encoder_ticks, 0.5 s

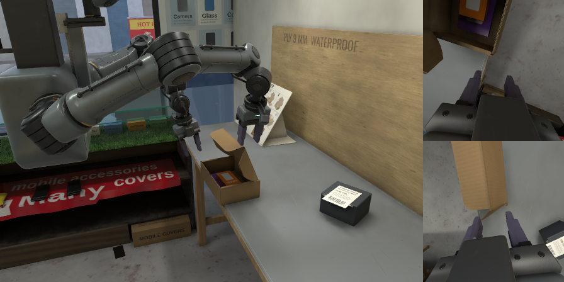R joints 121 20 -124 74 -62 44 53, 594 -126 240, -3 27 -96, 99 10 -1, 48. L joints 113 32 -119 118 -63 -1 92, 458 143 109, 20 -3 -98, -97 -14 -19, 48. Torso joints 391. Base. Camera 211 -1048 637, 25 89 -37, 96 -28 -3
3420,2278,635,2895,1346,2550,2650,48,3337,2411,690,3393,1327,2033,3091,48,391,0,0,2048

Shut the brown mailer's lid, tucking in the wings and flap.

3323,2451,648,2954,1563,2438,2541,48,3256,2193,695,3364,1324,1908,3222,48,390,0,0,2048
